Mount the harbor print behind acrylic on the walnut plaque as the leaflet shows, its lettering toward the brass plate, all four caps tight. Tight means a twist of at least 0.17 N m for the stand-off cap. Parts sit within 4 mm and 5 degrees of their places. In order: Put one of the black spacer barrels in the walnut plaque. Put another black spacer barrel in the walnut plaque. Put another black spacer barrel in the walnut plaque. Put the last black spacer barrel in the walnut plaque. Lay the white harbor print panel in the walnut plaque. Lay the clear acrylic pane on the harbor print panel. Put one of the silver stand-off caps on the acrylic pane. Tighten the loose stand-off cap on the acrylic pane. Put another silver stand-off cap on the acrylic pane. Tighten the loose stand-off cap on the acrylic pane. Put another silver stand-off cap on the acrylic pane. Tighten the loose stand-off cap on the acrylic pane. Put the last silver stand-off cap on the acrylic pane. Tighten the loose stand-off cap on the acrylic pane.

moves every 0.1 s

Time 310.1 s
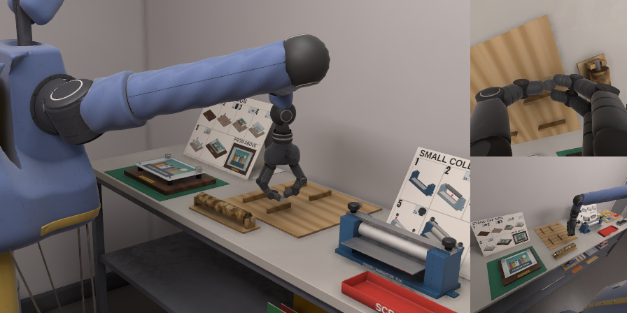C517 R534676714501600500406501467012t500481659i515516661m485514660e536556611

R454498539500462501500e503490545
R453498540500461501500e501489548
R454497540501462501500e499491547
R454497540501462501500e497492548
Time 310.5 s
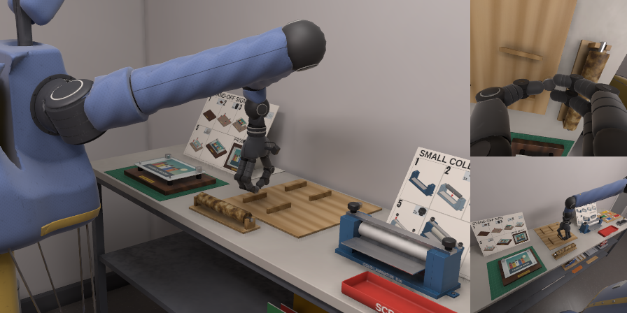C517 R515676731500600500438500421012t500481659i515516661m485514660e536550633

R454497540501462500500e495492551
R454497540501462500500e493492552
R454497540500462501500e491492552
R454497540500462501500e488493553
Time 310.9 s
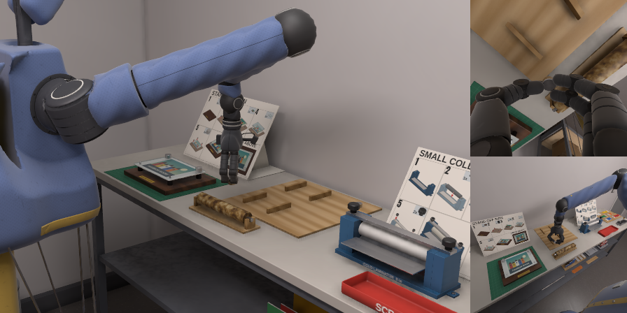C517 R496675748500600500490500400012t500481659i515516661m485514660e533545657

R454498540501463501500e485493552
R454497540501463501500
R454497540501462500500
R455497539501462500500
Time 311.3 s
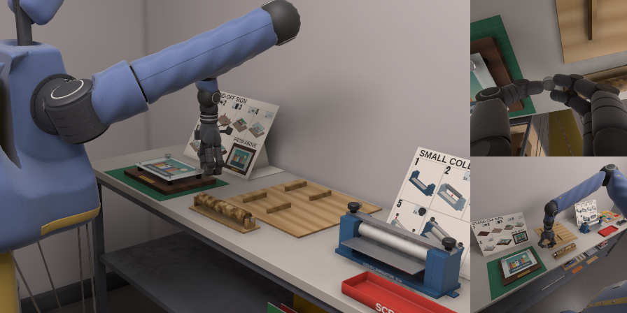C517 R476675765500600500545500411012t500481659i515516661m485514660e524541680

R454497540500462501500e475493550
R454497540500462501500e471492550
R454498540501463500500e469493548
R455498539501463500500e468494546
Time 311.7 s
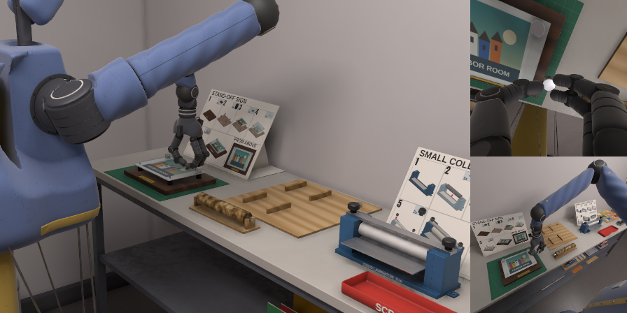C517 R457674782500600499585500448012t500481659i515516661m485514660e511537703

R454497540501462501500e465494545
R454497540501462501500
R454498541501462500500
R454497541501462500500
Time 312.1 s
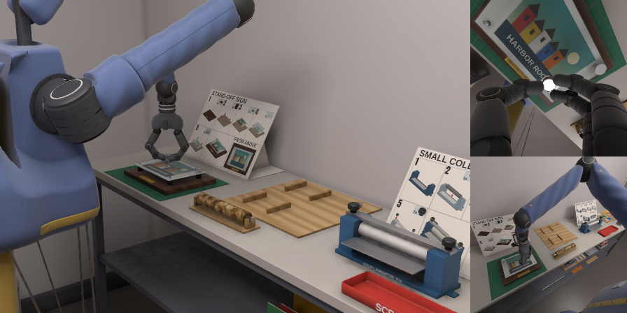C517 R438674799500600499600500502012t500481659i515516661m485514660e495534722

R454497540500462500500
R455498539501463500500t500504499i500494496
R458499536501466501500e455495531
R464501530501473501500e461499526
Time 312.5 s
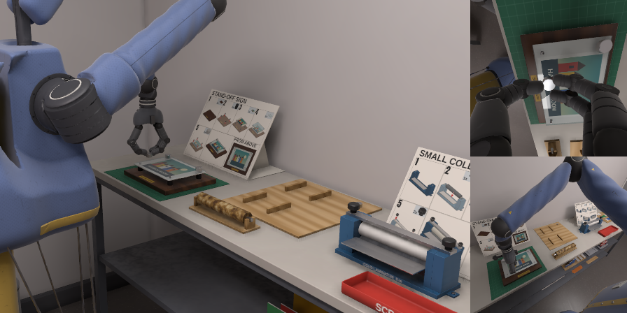C517 R422674814500600499588500548012t500480659i515516660m485513660e474532738

R473505524501482500500
R483510514501491500500
R493511506
R498507501t500504498m500498498
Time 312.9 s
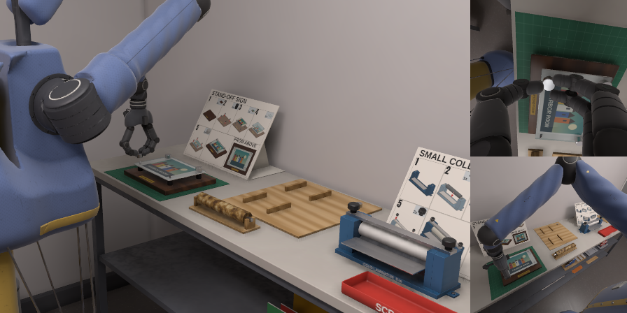C517 R411678823500600499574500567012t500480659i515516660m485513660e465534745

Ri500495498m500499499
hold
Rt500503498
Ri500495497m500498499
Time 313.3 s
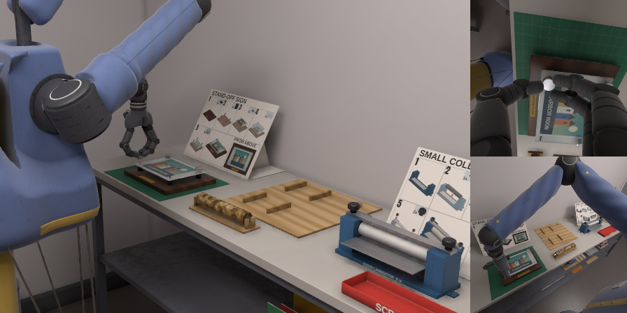C517 R411678823500600500575500567012t500480659i515516660m485513660e465534745

hold
R500500499
R501500498
hold
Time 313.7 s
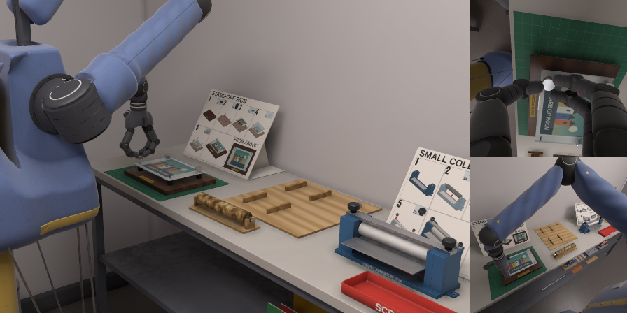C517 R412678823500600500575500567012t500480659i515516660m485513660e466534745

hold
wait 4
R499500500
R498501500
R498502500
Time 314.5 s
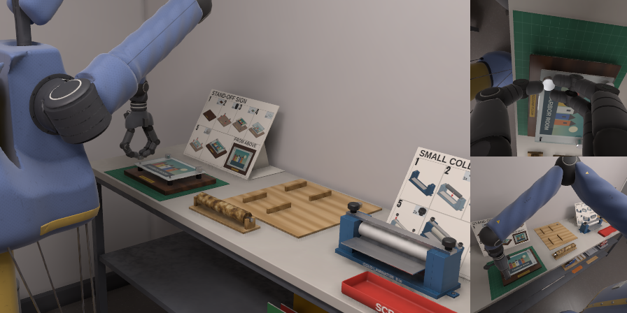C517 R412679823500600500575500567012t500480659i515516660m485513660e466535745

R498503500
R499504499
R499503499
R500503499
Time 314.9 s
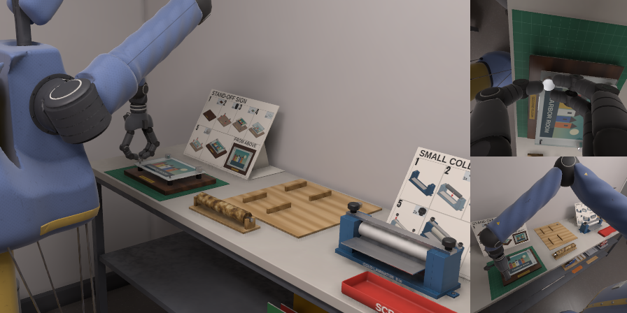C517 R411681823500600500575500567012t500480659i515516660m485513660e466536746

R500503500
R499504500
R499504500
R499499500t500504499
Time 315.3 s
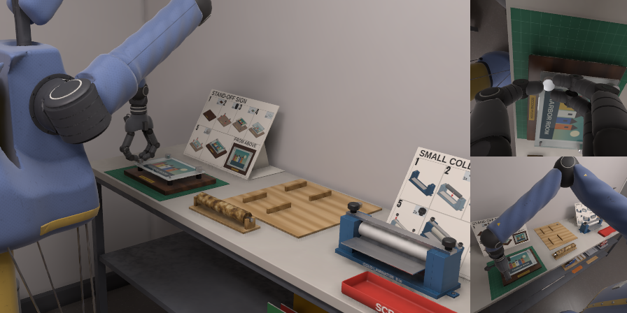C517 R412682823500600500575500567012t500480658i515515660m485513660e466537746

Ri500495497
R499497500t500504499
hold
hold
hold
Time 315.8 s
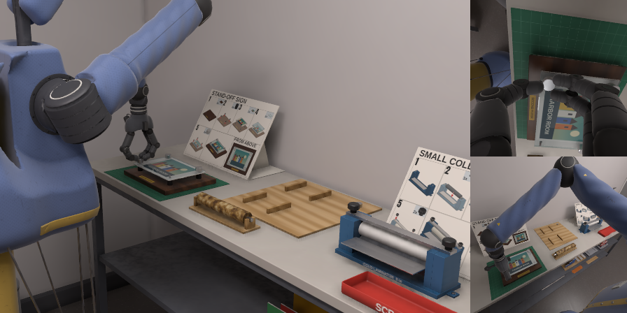C517 R412682823500600500575500567012t500480659i515515660m485514660e466537746

R499499500t500505498i500494496m500496498
R499501500500503500500
R499501500500521500500t500504498m500497498
R499500500500541500500
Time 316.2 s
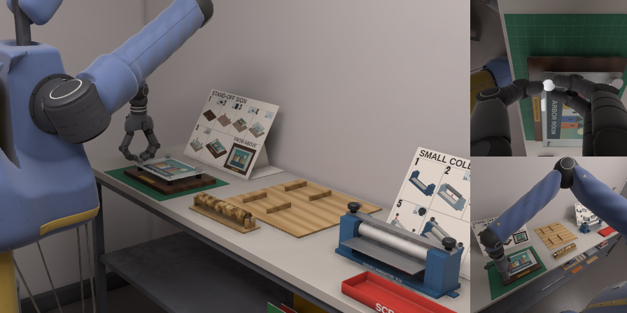C517 R412682823500600500587500550012t500480659i515515660m485514660e467538746

R499500500500551500500t500505498m500496498
R498500500500553500500i500493496
R498500500500553499500
R498500500500553499500
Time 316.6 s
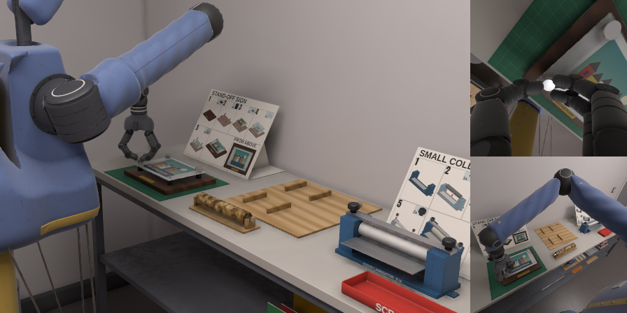C517 R411682823500600500597500475012t500480659i515515660m485514660e474548746

R498500500500553499500
R498500500500552500500
R499500500500552500500e509521501
R499500500500551500500
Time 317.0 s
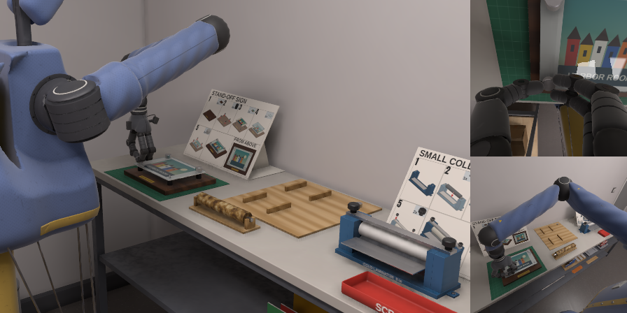C517 R411682823499600500554501416012t500480659i515515660m485514660e480557746

R498500500500551499500
R498500500499551499500
R498500500499551500500
R499500500500550500500
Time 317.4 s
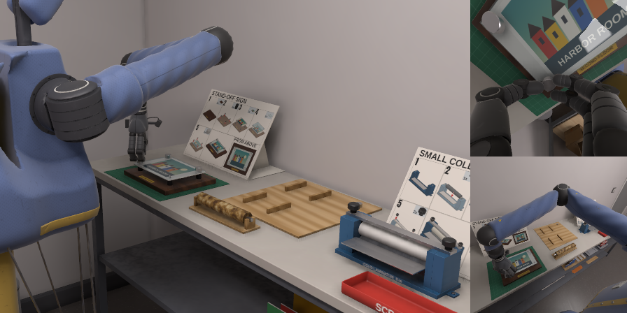C517 R411682823499600500482500402012t500480659i515516660m485514660e482566746

R499500500500551500500
R499500500500551500500e502517502
R499500500500549500500
R498500500500546499500
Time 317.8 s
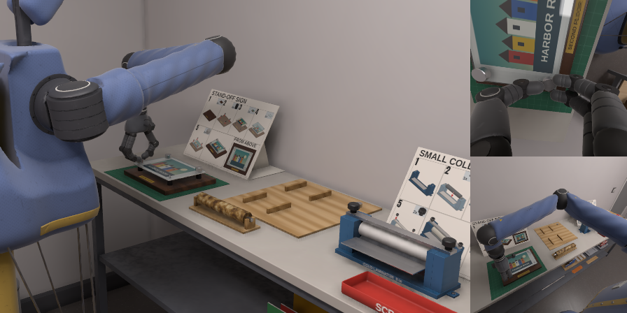C517 R412682823500600501421500439012t500480659i515516660m485514660e485573746

R499500500499544500500e498503502
R499500500500545500500e498496501
R499500500500548500500
R499500500500549500500e501504500
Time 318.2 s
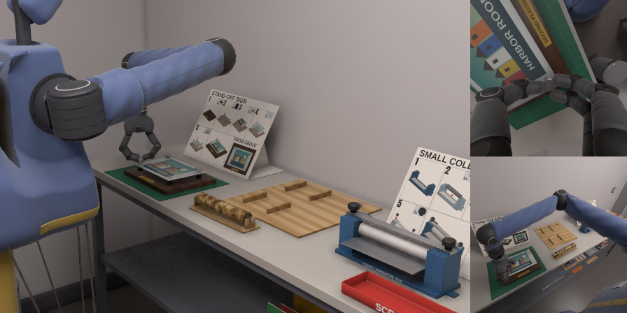C517 R412682823500600500400500503012t500480658i515515660m485514660e485574747

R499500500500547500500e497495501
R499500500500544500500
R499500500500543500500e501510501
R499500500500544500500e498497501
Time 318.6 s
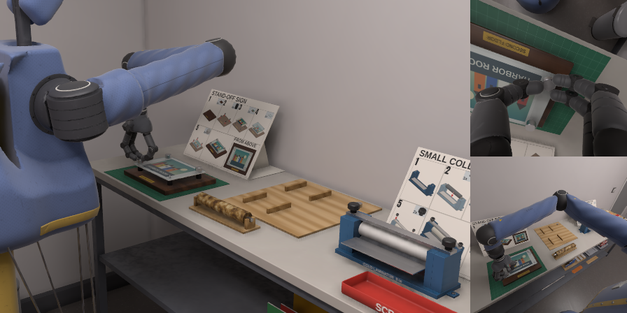C517 R412682823500600500422500563012t500480658i515515660m485514660e485575747

R499500500500543500500e499495500
R499500500500543500500
R499500500500543500500e502508500
R499500500500544500500e499496500
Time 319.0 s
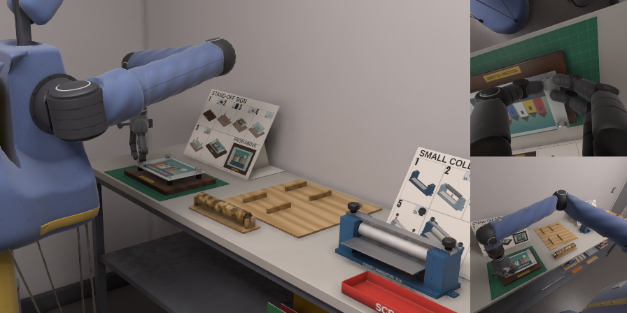C517 R412682823500600500475500597012t500480658i515515660m485513660e484575747

R498500500500546500500e501498499
R498500500500548500500
R498500500500539500500t500503500i500496498m500498499e504511499
R498500500500520500500t500500499i500499500m500499500e500500500
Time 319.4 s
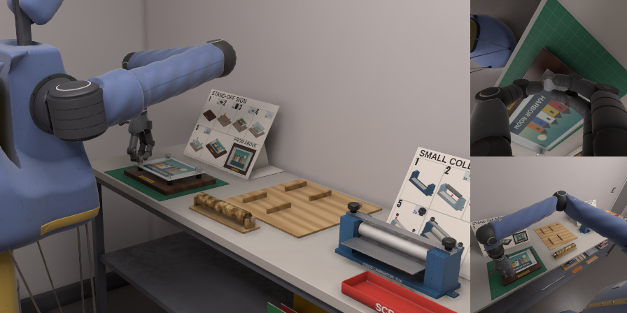C517 R412682823500600499535501594012t500480659i515515660m485513660e485576747

Rt500498500i500502500m500502500e498491500
Rt500497500i500503500m500503500e497488500
R498499500501488500500t500496500i500505500m500505500
R499499499500468500500t500494501i500506500m500508500e497485499
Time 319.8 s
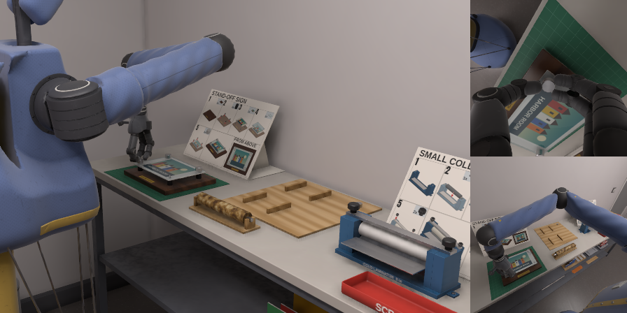C517 R411682823500600500524500597019t500477658i515519660m485517660e484571747

R500499499500454500500t500498500m500507500
R500498500500450500500
R500498500500449500500m500502500e495483499
R499499500500450500500t500501500
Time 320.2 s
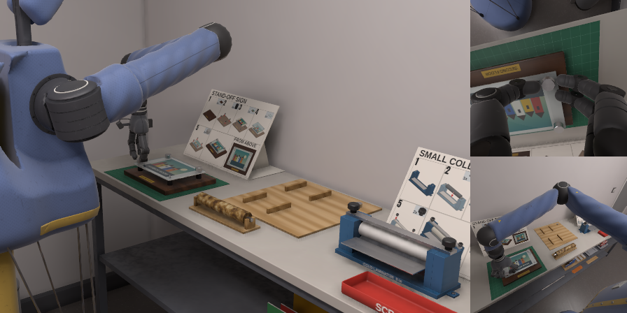C517 R412682823500600500453500588025t500475658i515522660m485523660e481563747

R499499499500450500500e492481500
R499499499500451500500
R500498500500454500500
R499499500500456501500e497492499
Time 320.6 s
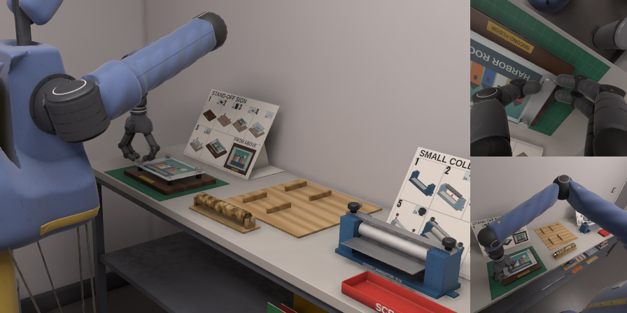C517 R412682823501600500407501536024t500476658i515522660m485523660e478555747

R500498500500455501500
R499499500500453500500
R499499500500450500500e488481501
R499499500500449500500
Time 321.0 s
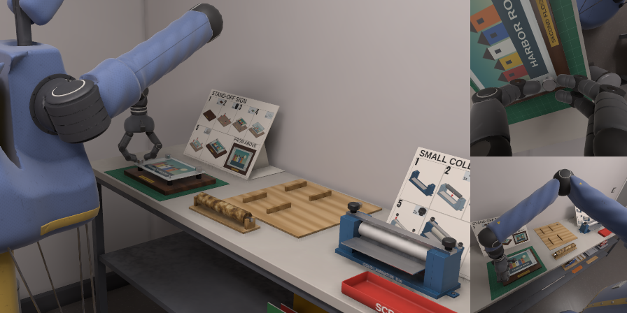C517 R412682823500600500406500467024t500476658i515522660m485523660e474549746

R499498500500449500500
R499499500500448500500e484479500
R498498500500448501500
R498498500500447501500
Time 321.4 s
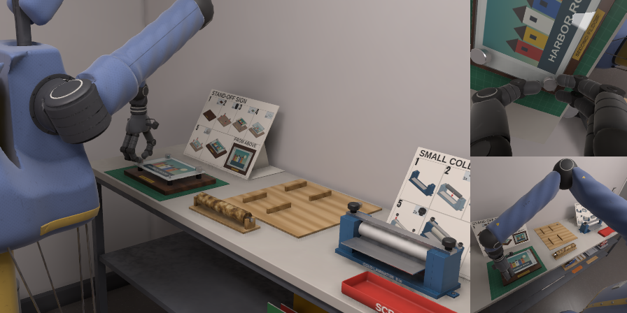C517 R411682824500600499455499411024t500476658i515522660m485523660e467539746

R498499499500447500500e481479500
R499499499501447500500
R498498499501447501500e478479500
R499498499500446501500
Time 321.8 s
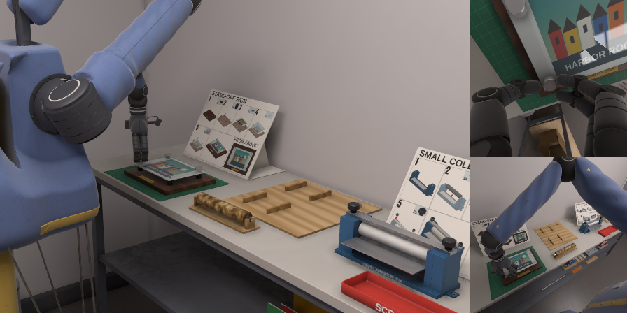C517 R411682824500600500532500405024t500476658i515522660m485523660e458530746

R499498499500451500500
R499499499500455500500
R500499499500458500500e488492500
R499499498500459501500e502501500
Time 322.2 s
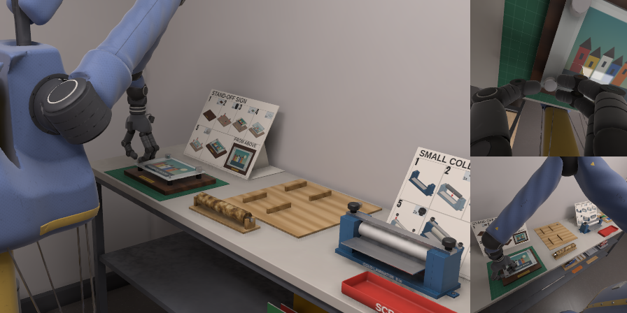C517 R411682823500600500584500446024t500476658i515522660m485523660e449523746

R500499498500459501500e503501500
R500499498500459500500e504502500
R499499498501459500500e499501500
R499499498500458500500e502502500
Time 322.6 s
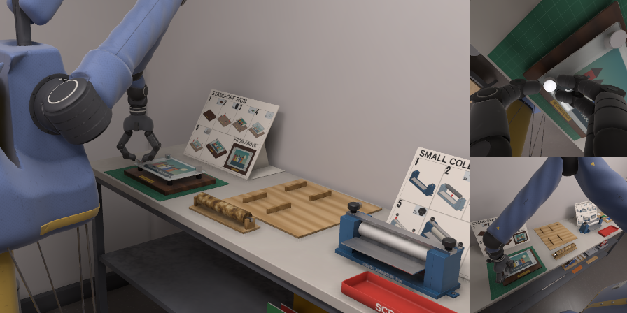C517 R411682823500600500600500504024t500476658i515522660m485523660e450523746

R500498499500459500500t500505500i500495500m500495500e499500501
R500498499500459500500e502502501
R500499499500458500500i500495500m500495500e501502500
R500499499500466500500t500503500i500495500m500495500e503503500
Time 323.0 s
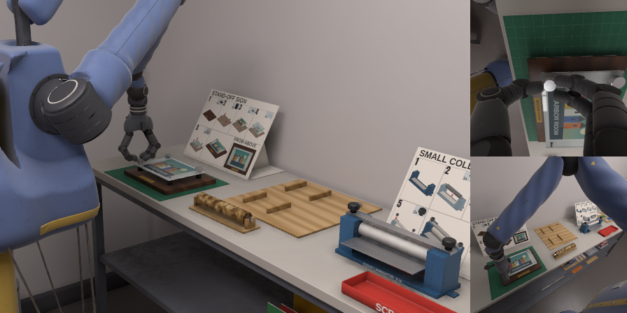C517 R411682823500600500584500555015t500480658i515518660m485518660e450523746

R500499499500482500500t500503500i500495500m500495500
Rt500498500i500499500m500495500
Ri500500499m500494499
Rm500494499
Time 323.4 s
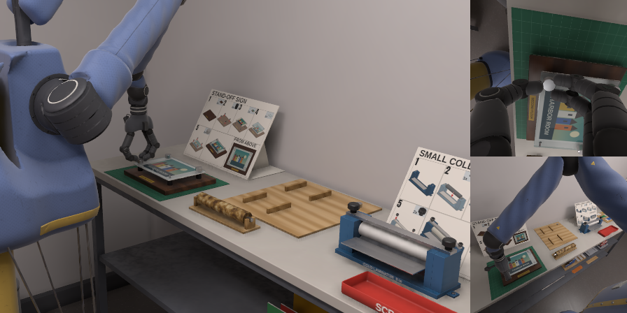C517 R411682823500600500574500567014t500479659i515517660m485514661e450523746

R498499499m500494499
Rt500502500i500498500m500498499
Rt500504499i500497499m500497498
hold
Rt500504498i500496498m500496497
Rt500504498i500495498m500495497
Rt500505498
R498499499500510500500i500494498m500494497
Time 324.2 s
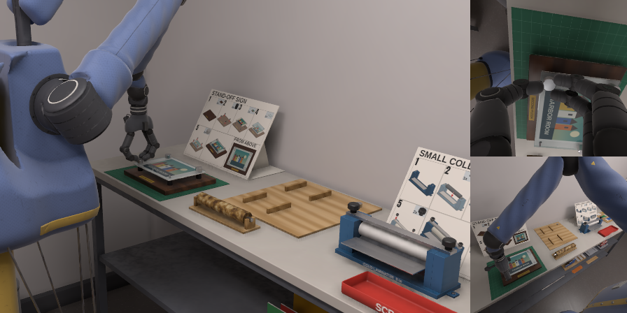C517 R411682823500600500575500566012t500481659i515517660m485514661e450523746

R498499499500531500500t500506497
R498500500500548500500
R498500500500554500500t500507497i500493497m500493496
R497500500500555500500
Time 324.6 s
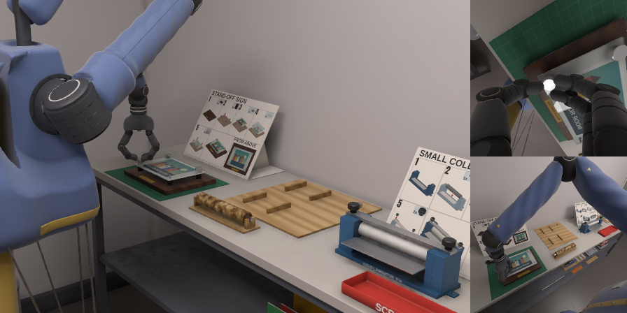C517 R411682823500600500600500505012t500481659i515517661m485514661e459530746

R498500500500555500500
R498500500500554499500
R498500500500554499500
R498500500500554500500e517524502
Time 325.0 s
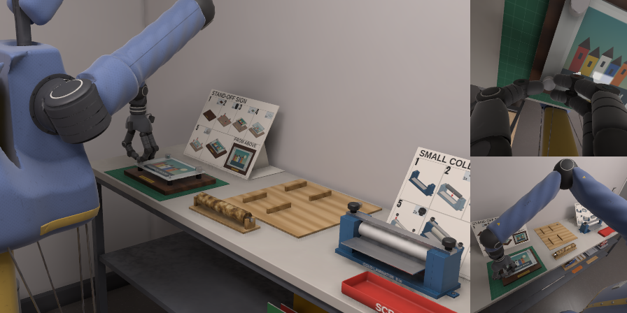C517 R411682823500600500580500440012t500481659i515517661m485514661e468540746

R498500500500553500500
R498500500500552500500
R498500499500553500500
R498500499500553500500
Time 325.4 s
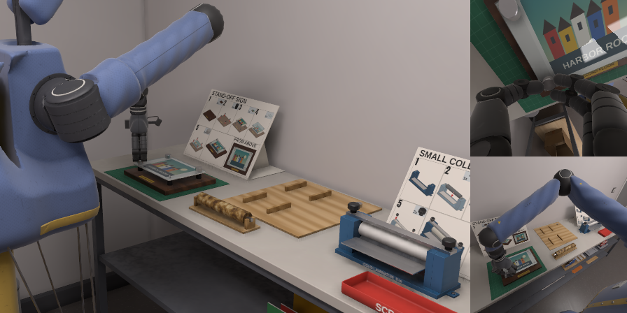C517 R411682823500600501506501400012t500481659i515517661m485513661e475549746

R498500499499552500500e510524502
R498500499499552500500
R498500499500552500500
R498500499500552500500e509523501
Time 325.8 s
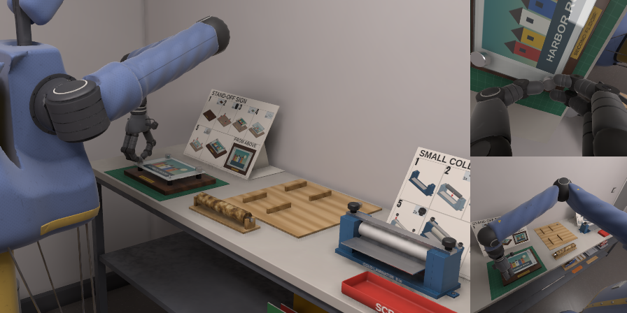C517 R411682823500600501436500423012t500480659i515516661m485513661e480558746

R498500499500553500500
R498501499500552500500t500507496i500493496m500495497
R498501499500551500500e506521501
R498500499499551500500
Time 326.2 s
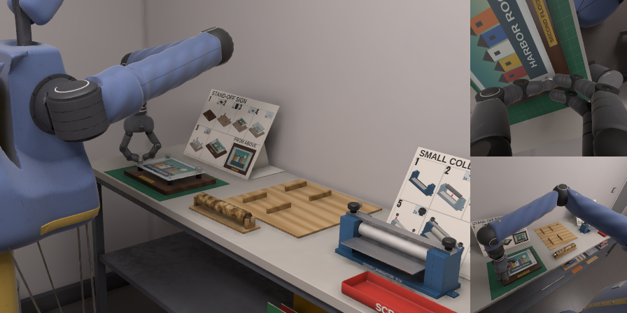C517 R412682823500600501401500488012t500480659i515516661m485513661e483567746

R498500499499550500500
R498500499500550500500
R498500498501549500500e505519500
R498500498500547500500e503512500
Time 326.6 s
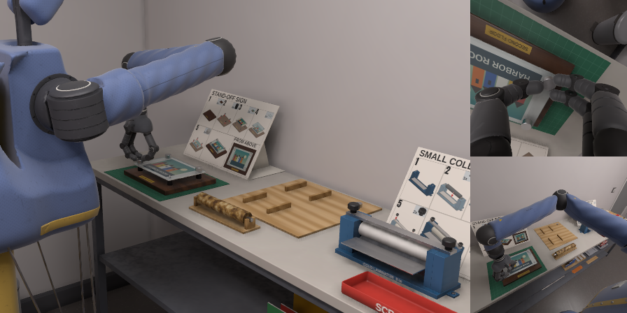C517 R412682823500600500418500557012t500480659i515516661m485513661e485574747

R498500498500545500500e499496500
R497500498500544500500
R497500498500544500500e502509500
R497500498500544500500e500500500
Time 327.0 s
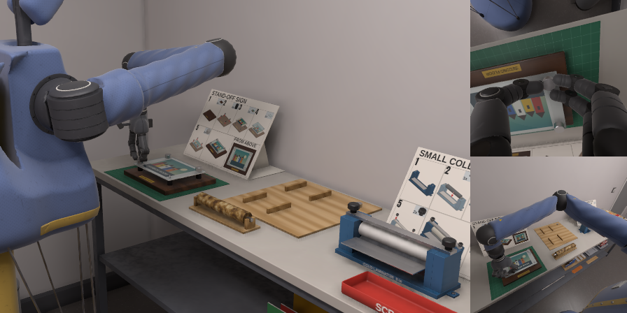C517 R412682823500600500468500595012t500480659i515516661m485513661e485575747

R497500499500545500500e499495500
R497500499500545500500
R497500499500537500500t500504498i500496498m500497499e503507499
R497500499500520500500t500501500i500499500m500499500e498498501
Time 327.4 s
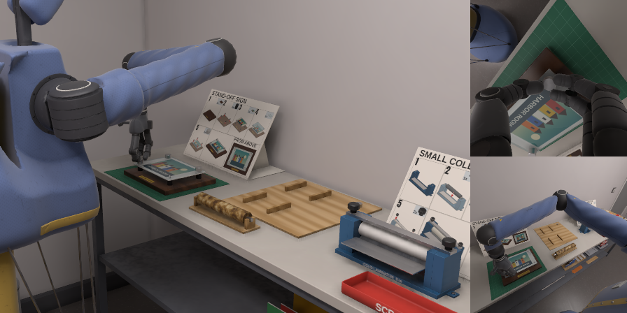C517 R412682823500600500524500597012t500480659i515517661m485513661e485575746

Rt500498500i500501500m500501500e496490501
Rt500497500i500503500m500503500e496490501
R497500499500490500500t500495500i500505500m500505500e497489500
R498500500500471500500t500495500i500506500m500510500
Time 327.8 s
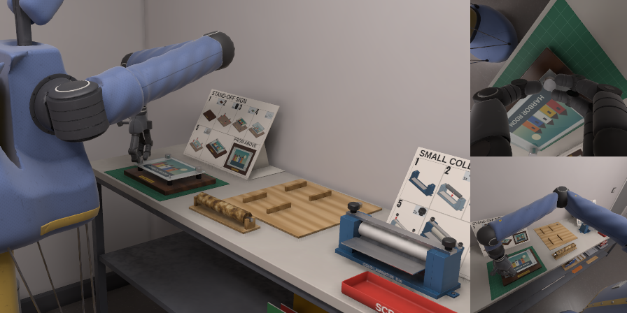C517 R412682822500600500516500599019t500477659i515520661m485516661e483570747

R498500501500456500500t500498500i500504500m500510500e495484500
R499499500500450500500
R500498500500450500500m500502500e494481499
R499499500500450501500i500500499m500499500
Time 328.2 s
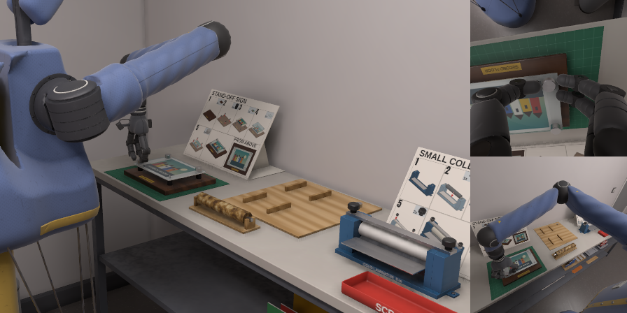C517 R411682823501600500454500589026t500475659i515523661m485524660e481562747

R499498500500449501500e493481499
R500499500500450500500
R500498500500453500500e496491500
R500499500500456500500
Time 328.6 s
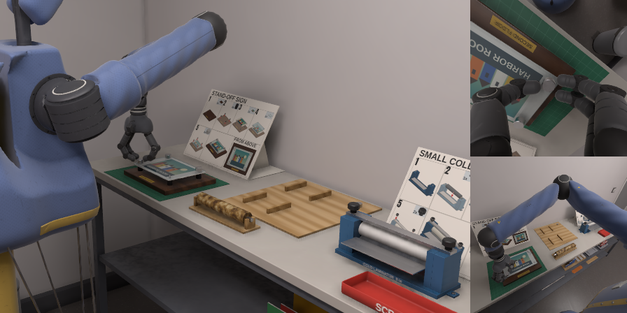C517 R411682823500600500404500528025t500475659i515523660m485523660e477555747

R499499500500455500500
R499499500500452500500e489481500
R499499500500449500500
R499498501500447501500e486478500
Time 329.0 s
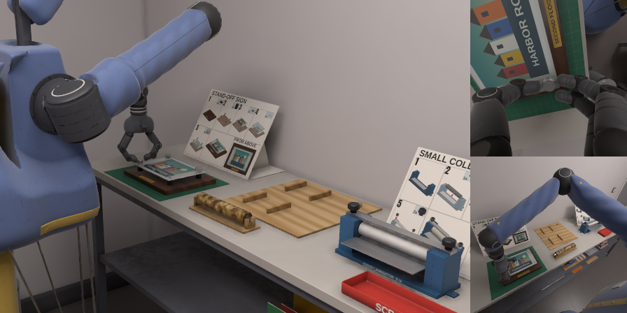C517 R411683823500600500409500458025t500475659i515523660m485523660e473548747

R498498500500448501500
R499498500500447500500
R498499499501447500500e483480500
R498499500500447501500
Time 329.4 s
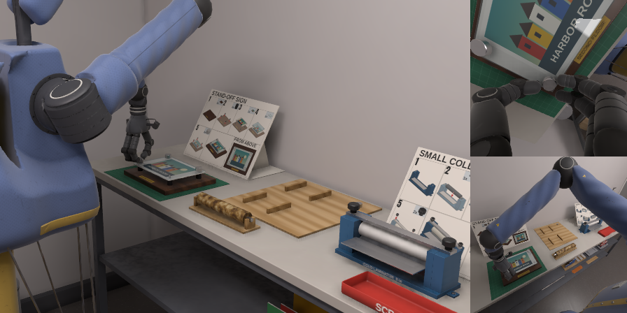C517 R411683823500600500466500406025t500475659i515523660m485523660e466538747

R498498499500448501500
R499498500500448500500e479480500
R499499499501447500500
R498499499501446500500e476480500
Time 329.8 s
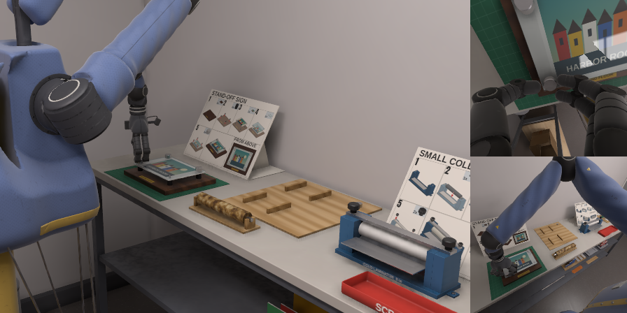C517 R411683823500600500542500409025t500475659i515523660m485523660e457529746

R498498498500450501500
R499498498500456501500
R500499498500458500500e499500500
R500499498500459500500e503503501
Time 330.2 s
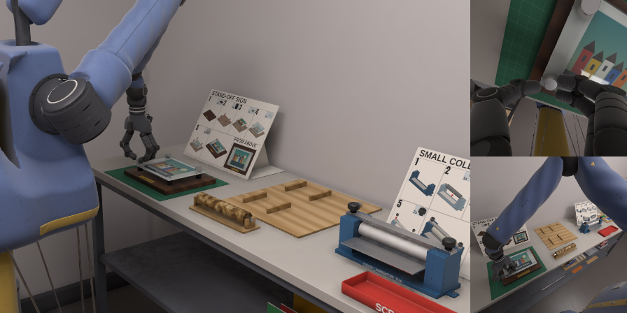C517 R410682823500600500589500455025t500475659i515523660m485523660e450523746

R500499499500459500500e504504501
R499499499500459500500e500501501
R499499498500458500500e501502500
R499498498500458500500e500501500
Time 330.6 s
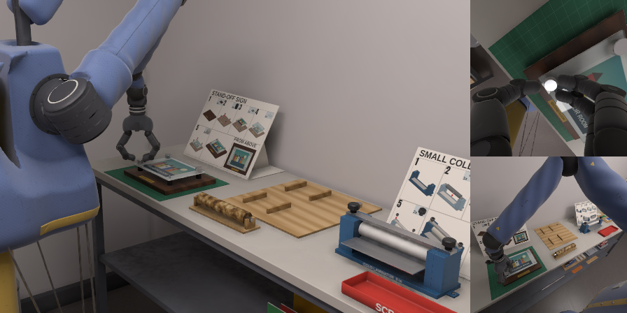C517 R411682822500600500599500514025t500475659i515523660m485523660e450523746

R500499498500459500500t500505500i500495500m500495500
R500499499500458500500e498500501
R500499499500458500500i500495500m500495500e504504501
R500499499500466501500t500503500i500495500m500495500e510507501
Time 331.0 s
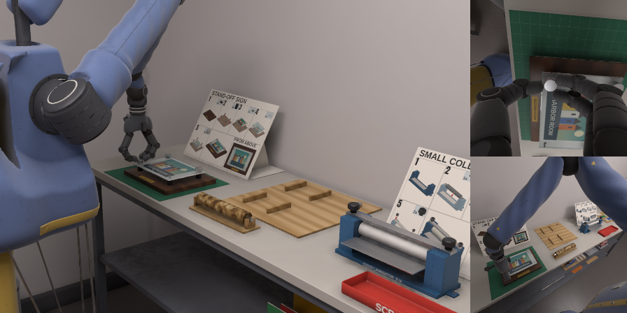C517 R411682822500600500573500568016t500480659i515519660m485518660e449523746

R500499499500482500500t500503500i500500499m500495500
Rt500503500i500500499m500495500
R498499499t500499500m500494500
hold
